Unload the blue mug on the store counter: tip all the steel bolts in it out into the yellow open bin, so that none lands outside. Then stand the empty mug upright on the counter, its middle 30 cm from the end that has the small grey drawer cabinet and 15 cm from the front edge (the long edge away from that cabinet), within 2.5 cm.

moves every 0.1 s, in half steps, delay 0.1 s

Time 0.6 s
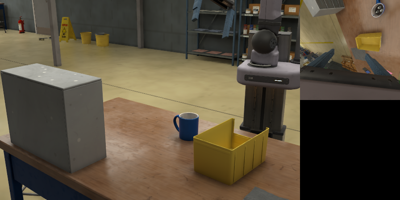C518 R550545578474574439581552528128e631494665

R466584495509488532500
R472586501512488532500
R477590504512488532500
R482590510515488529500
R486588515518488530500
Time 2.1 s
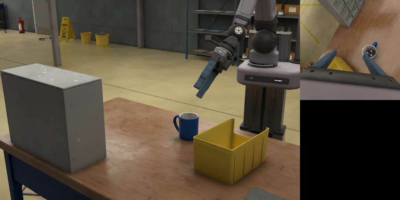C518 R542606589442573465517553583110e617495652

R510544523530488511500
R511542525532488509500
R511540525533488508500
R511540525533488508500
R510536521529488506500
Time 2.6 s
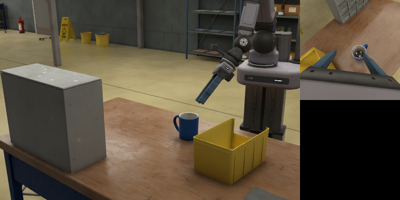C518 R545617596438576481503526597110e612497642

R507528515522492504500
R504516510513496502500
R503506503506498500500
hold
hold
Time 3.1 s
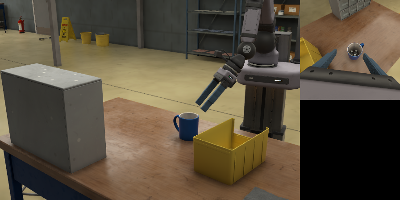C518 R546622599436576489497512599110e609499636

R498504501501498502500
R492528512507496505500
R483554520511494509500
R468576518512492511500
R454588514514490509500
